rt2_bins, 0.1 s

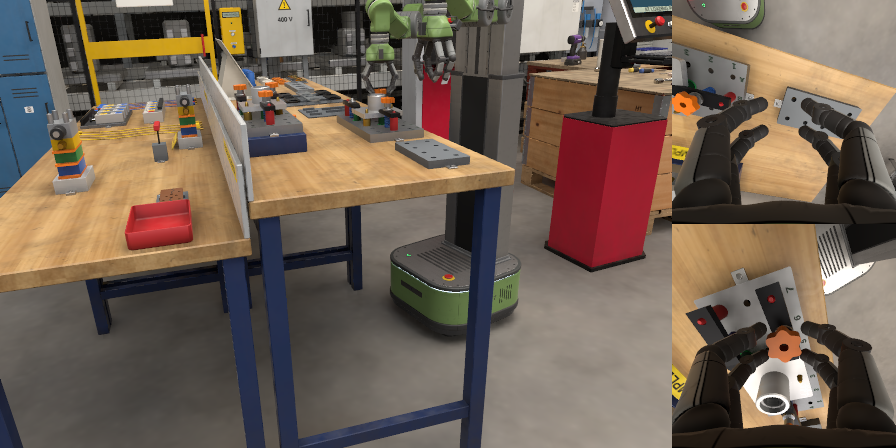R 390 23 989, 0 0 -100, -86 50 0, 37, tips 18 -26 147, 18 27 147, -18 27 147, -18 -27 147. L 471 389 1069, 0 0 -100, 0 100 0, 36, tips 19 26 146, 18 -26 146, -18 -27 147, -18 27 147. Base. Camera 1422 1514 1225, -46 -81 -37, -86 50 -4

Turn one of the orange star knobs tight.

0 128 128 128 128 128 173 179 128 128 128 128 128 128 128 128 128 128 128 128 128 128 128 128 128 128 181 128 128 128 128 128 128 128 128 128 128 128 128 128 128 128
